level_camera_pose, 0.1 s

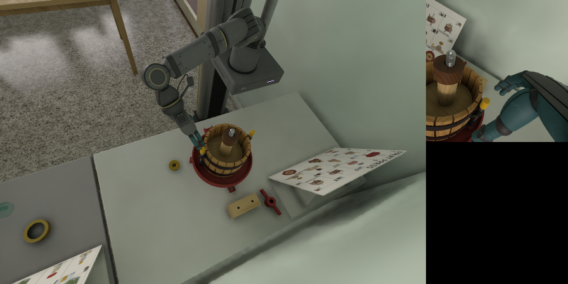R 7 548 317, 31 94 15, 42 1 -91, 72, tips 13 -3 105, 20 81 105, 5 82 105. Base. Camera 832, 10 88 47, 99 -11 0
R502637329531594515542501409072t500500500i500500500m500500500 B500500500

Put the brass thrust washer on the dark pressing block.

R489647329521597508536500407072t501501500i500499500
